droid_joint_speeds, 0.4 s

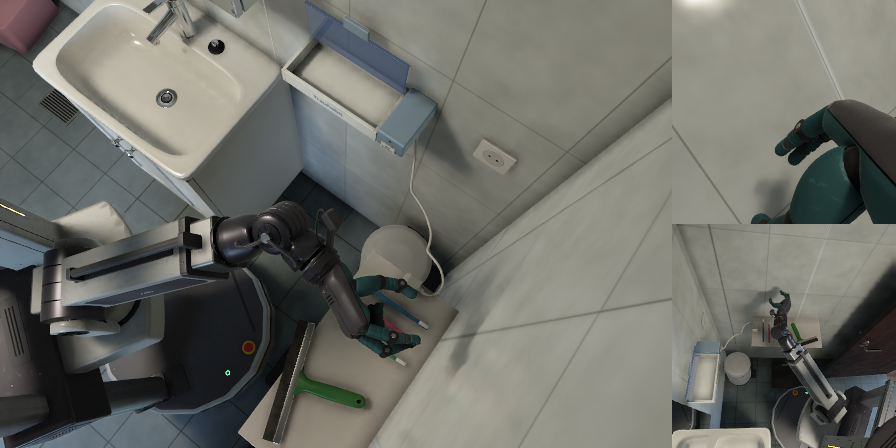R joints 17 120 28 -61 -61 119, 592 -320 391, 82 -48 -31, -44 -88 20, 56, tips 15 11 122, 24 82 123, 6 83 123, -9 31 78, -18 32 70. Torso joints 578. Camera 477 -333 1105, 10 25 -96, 92 -40 -1

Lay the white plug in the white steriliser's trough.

[-0.30, -0.35, 0.056, -0.24, -0.62, 0.35, 0.45, 0.000, 0.003, 0.000, 0.000, -0.001, 0.000, 0.000, -0.003, 0.000, 0.001, 0.000, -0.002, -0.002, 0.002, 0.000, 0.000]
